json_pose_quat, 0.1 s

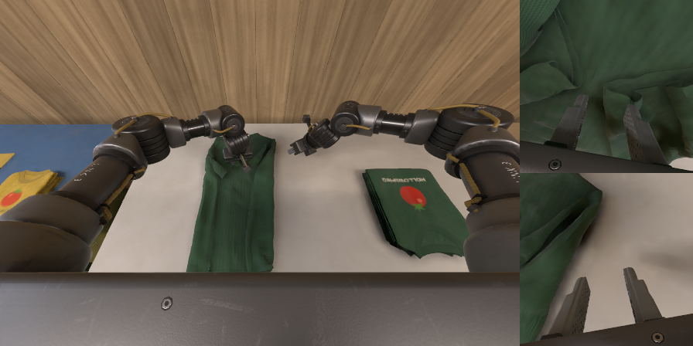R 637 -153 100, 45 27 -85, 50 -86 -1, 39. L 620 96 42, 33 8 -94, -24 97 0, 41. Base. Head 0 55. Camera 122 0 660, 57 0 -82, 0 -100 0
{"right": {"position": [0.637, -0.153, 0.100], "rotation": [0.075, -0.929, -0.249, -0.265], "gripper": 0.039}, "left": {"position": [0.620, 0.096, 0.042], "rotation": [0.173, -0.121, 0.977, 0.020], "gripper": 0.041}, "base": [0.000, 0.000, 0.000], "head": [-0.001, 0.961]}

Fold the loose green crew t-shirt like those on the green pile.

{"left": {"position": [0.626, 0.098, 0.024], "rotation": [0.173, -0.120, 0.977, 0.019]}}
